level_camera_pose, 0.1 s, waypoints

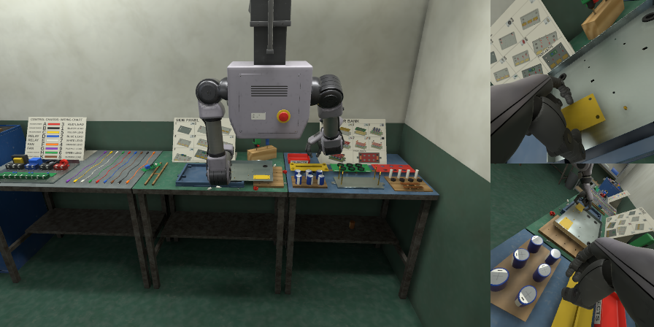R 391 678 1658, 4 100 0, -100 4 6, 18, tips 15 30 124, 22 63 125, 5 63 125, -12 64 121, -32 64 109. L -149 771 1610, 1 100 2, 5 2 -100, 28, tips 15 -18 109, 24 -76 110, 5 -45 63, -12 -43 56, -28 -40 51. Base. Camera 1599, 0 40 92, 100 1 0
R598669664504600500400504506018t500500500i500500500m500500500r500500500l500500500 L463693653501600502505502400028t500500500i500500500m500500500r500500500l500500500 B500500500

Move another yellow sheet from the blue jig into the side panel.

R598669665503600500400503506018m500501500 L463693653501600502504502400013t501491498i500507498l500501501
